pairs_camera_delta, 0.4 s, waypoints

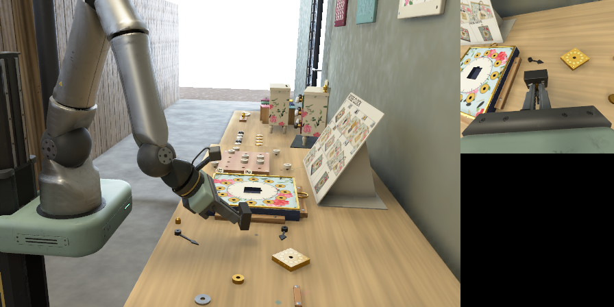R 6 138 927, 68 58 44, 20 44 -88, 6. Base. Camera 453, 3 -96 -28

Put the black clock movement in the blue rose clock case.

position x=+17 y=-45 z=+54 rotation rx=+20.9 ry=+10.6 rz=+22.8 grip=-6 | base forward=+0 left=+0 turn_left=+0.0
